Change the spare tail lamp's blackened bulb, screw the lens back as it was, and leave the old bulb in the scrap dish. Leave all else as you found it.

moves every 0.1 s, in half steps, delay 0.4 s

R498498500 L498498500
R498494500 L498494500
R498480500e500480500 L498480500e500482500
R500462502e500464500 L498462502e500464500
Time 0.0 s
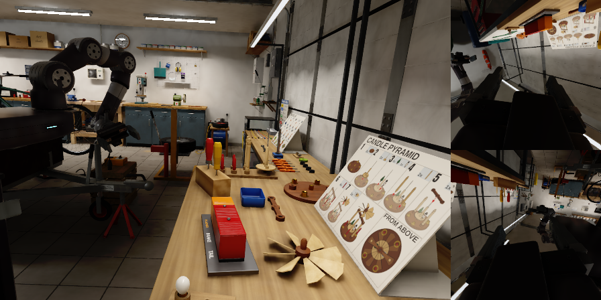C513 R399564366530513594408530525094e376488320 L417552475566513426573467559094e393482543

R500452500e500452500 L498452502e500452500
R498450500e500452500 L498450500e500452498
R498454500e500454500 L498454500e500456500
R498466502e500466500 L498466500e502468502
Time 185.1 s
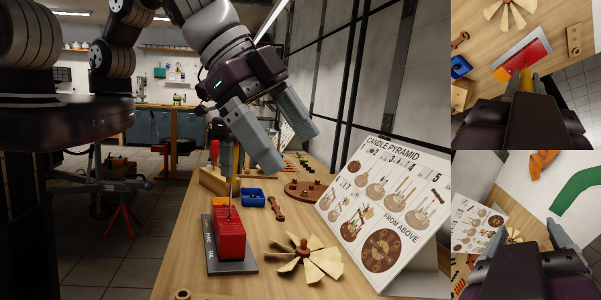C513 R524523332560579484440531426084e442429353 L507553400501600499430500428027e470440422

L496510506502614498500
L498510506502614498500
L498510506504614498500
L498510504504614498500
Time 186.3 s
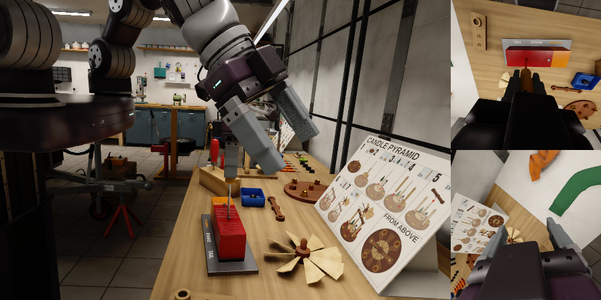C513 R524523332560579484440531426084e442429353 L506553399499600499522501597027e471440422

L500506504
L500490504502496498500
L500474504502484500500
L500474502500446500500
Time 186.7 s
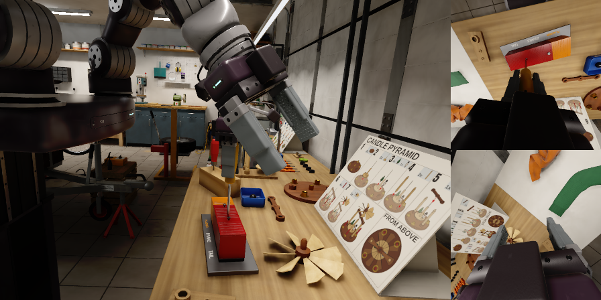C513 R524523332560579484440531426084e442429353 L506553399499600499533501594027e470440422

L498486502498408500500
L496496502498390500500
L496498502498388502500
L498500502500388502500
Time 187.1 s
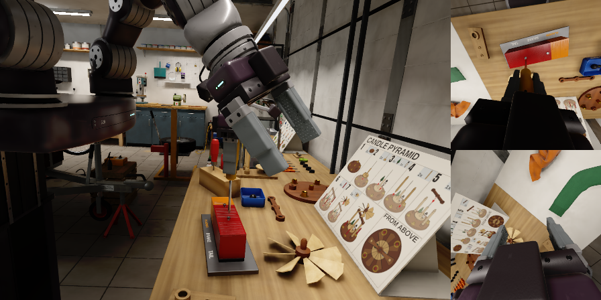C513 R525524332559579484440531426084e442429353 L507550400500600500524500597027e469439423

L500498502500388502500
L498498502500388500500
L496498502498388500500
L496498502498388500500
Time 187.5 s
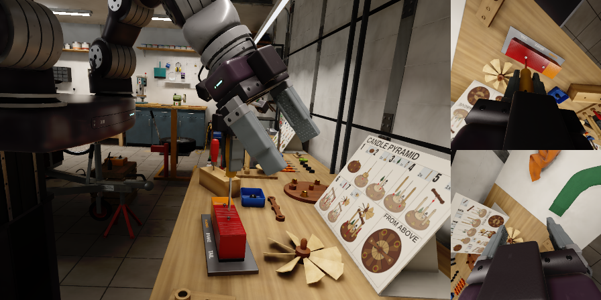C513 R524523332560579484440531426084e442429353 L506549400500600500438500579027e469438423

L498498502498386502500
L498498502500386502500
L498498502500388502500
L498498502498388500500
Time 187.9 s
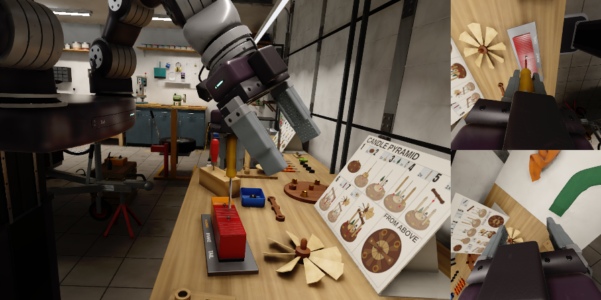C513 R524523332560579484440531426084e442429354 L506549400500600500400500508027e468438423

L498498502498386500500
L496498502498386500500
L496498502498388502500
L496498502498388502500
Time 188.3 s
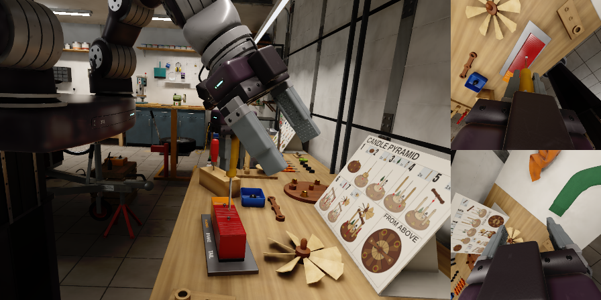C513 R524523332560579484440531426084e442429354 L507549400500600500427500431027e469438423

L498498500500386500500
L498498500500386500500
L498498500498388500500
L498498502498388500500
